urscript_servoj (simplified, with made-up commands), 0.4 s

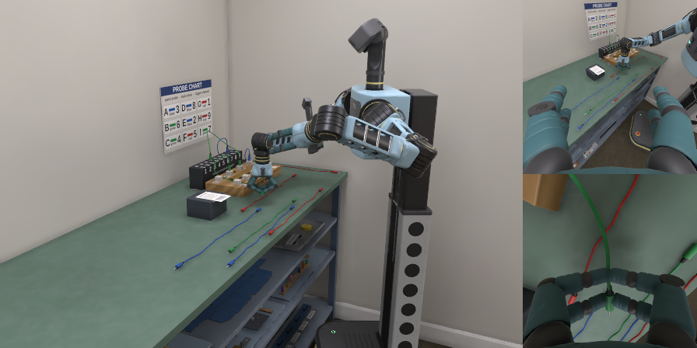R joints 45 30 -60 97 52 -98 -129, 455 -118 46, 0 -1 -100, -100 -6 0, 0, tips 19 -6 107, 19 5 107, -19 10 107, -19 -11 107. L joints 139 106 -111 82 -37 103 -160, 362 461 392, 31 -86 -40, -94 -34 0, 112, tips 19 66 131, 19 -66 131, -19 -66 131, -19 66 131. Torso joints 773. Base. Camera 443 1759 685, 1 -96 -28, -100 -1 0
right: servoj([0.7845, 0.5216, -1.0414, 1.7002, 0.9081, -1.7066, -2.2536])
right: rq_move(255)
right: set_thumb([0.019, -0.006, 0.107])
right: set_index([0.019, 0.005, 0.107])
right: set_middle([-0.019, 0.010, 0.107])
right: set_ring([-0.019, -0.011, 0.107])
left: servoj([2.4219, 1.8453, -1.9427, 1.4328, -0.6479, 1.8027, -2.7923])
left: rq_move(0)
left: set_thumb([0.019, 0.066, 0.131])
left: set_index([0.019, -0.066, 0.131])
left: set_middle([-0.019, -0.066, 0.131])
left: set_ring([-0.019, 0.066, 0.131])
set_torso([0.773])
set_base([0.000, 0.000, 0.0000])

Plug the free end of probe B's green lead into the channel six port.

right: servoj([0.8099, 0.5253, -1.0226, 1.7308, 0.9381, -1.7559, -2.2402])
right: set_thumb([0.019, 0.002, 0.101])
right: set_index([0.019, -0.007, 0.096])
right: set_middle([-0.019, -0.004, 0.096])
right: set_ring([-0.019, 0.004, 0.096])
